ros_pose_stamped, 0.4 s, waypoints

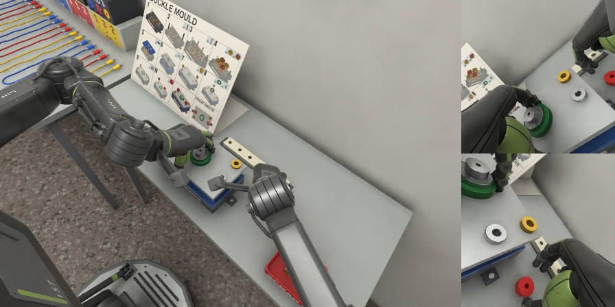R 503 -130 53, 0 0 -100, 87 50 0, 48, tips 15 15 124, 24 78 125, 6 78 125, -10 40 66, -22 39 59. L 444 29 106, 13 4 -99, -99 2 -13, 81, tips 15 1 125, 24 -95 126, 6 -96 126, -10 -43 56, -22 -42 51. Base. Camera 219 -259 649, 45 36 -82, 67 -74 4
right_pose: {position: {x: 0.5032, y: -0.1300, z: 0.0532}, orientation: {x: -0.501, y: -0.865, z: -0.001, w: 0.000}}
right_gripper: {position: 0.0478}
right_thumb: {thumb_x: 0.0151, thumb_y: 0.0154, thumb_z: 0.1243}
right_index: {index_x: 0.0237, index_y: 0.0779, index_z: 0.1251}
right_middle: {middle_x: 0.0061, middle_y: 0.0783, middle_z: 0.1254}
right_ring: {ring_x: -0.0099, ring_y: 0.0401, ring_z: 0.0661}
right_little: {little_x: -0.0215, little_y: 0.0389, little_z: 0.0592}
left_pose: {position: {x: 0.4442, y: 0.0287, z: 0.1065}, orientation: {x: -0.699, y: 0.712, z: -0.034, w: 0.060}}
left_gripper: {position: 0.0812}
left_thumb: {thumb_x: 0.0154, thumb_y: 0.0010, thumb_z: 0.1248}
left_index: {index_x: 0.0241, index_y: -0.0947, index_z: 0.1264}
left_middle: {middle_x: 0.0062, middle_y: -0.0957, middle_z: 0.1257}
left_ring: {ring_x: -0.0101, ring_y: -0.0433, ring_z: 0.0558}
left_little: {little_x: -0.0220, little_y: -0.0420, little_z: 0.0510}
base: {forward: 0.0000, left: 0.0000, turn_left: 0.000}

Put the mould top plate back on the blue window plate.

right_pose: {position: {x: 0.5030, y: -0.1298, z: 0.0535}, orientation: {x: -0.501, y: -0.865, z: -0.001, w: 0.000}}
right_gripper: {position: 0.0479}
right_thumb: {thumb_x: 0.0152, thumb_y: 0.0153, thumb_z: 0.1243}
right_index: {index_x: 0.0237, index_y: 0.0781, index_z: 0.1252}
right_middle: {middle_x: 0.0061, middle_y: 0.0791, middle_z: 0.1253}
right_ring: {ring_x: -0.0100, ring_y: 0.0401, ring_z: 0.0656}
right_little: {little_x: -0.0212, little_y: 0.0390, little_z: 0.0588}
left_pose: {position: {x: 0.4433, y: 0.0292, z: 0.1085}, orientation: {x: -0.698, y: 0.713, z: -0.037, w: 0.062}}
left_gripper: {position: 0.0666}
left_thumb: {thumb_x: 0.0190, thumb_y: -0.0569, thumb_z: 0.1127}
left_index: {index_x: 0.0217, index_y: -0.0674, index_z: 0.1264}
left_middle: {middle_x: 0.0062, middle_y: -0.0668, middle_z: 0.1213}
left_ring: {ring_x: -0.0101, ring_y: -0.0430, ring_z: 0.0556}
left_little: {little_x: -0.0212, little_y: -0.0411, little_z: 0.0509}
